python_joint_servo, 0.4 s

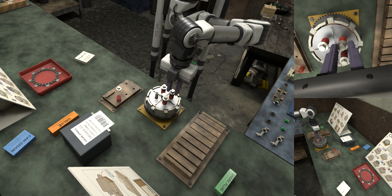R joints -67 102 74 106 73 102 151, 690 94 119, 0 0 -100, 23 97 0, 21. Torso joints 544. Base. Camera 1192 152 610, -64 -20 -74, -36 93 7
arm.servo_j([-1.163, 1.786, 1.291, 1.851, 1.279, 1.773, 2.629])
arm.gripper.move(0.021)
torso.move(0.544)
base.move(0.000, 0.000, 0.000)

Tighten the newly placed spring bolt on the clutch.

arm.servo_j([-1.189, 1.882, 1.359, 1.852, 1.211, 1.677, 1.698])
